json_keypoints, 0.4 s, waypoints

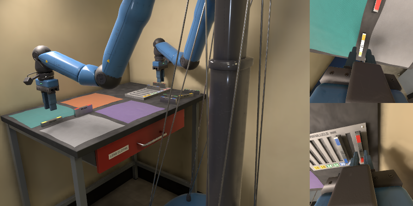R 513 -389 864, 0 -1 -100, 2 -100 1, 18. L 538 346 876, 0 0 -100, -100 -5 0, 30. Base. Camera -507 885 1210, 62 -73 -29, -77 -64 -3
{"right": {"points": [512.7, -387.7, 984.2, 512.4, -370.3, 864.0, 513.1, -407.8, 864.4]}, "left": {"points": [538.3, 346.3, 996.5, 513.2, 344.7, 876.5, 563.5, 347.0, 876.5]}, "base": [0.0, 0.0, 0.000]}

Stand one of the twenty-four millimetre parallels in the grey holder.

{"right": {"points": [365.5, -379.3, 981.6, 365.1, -377.1, 859.4, 372.1, -421.5, 867.1]}, "left": {"points": [538.0, 346.4, 996.7, 513.0, 344.7, 876.7, 563.3, 347.0, 876.7]}}
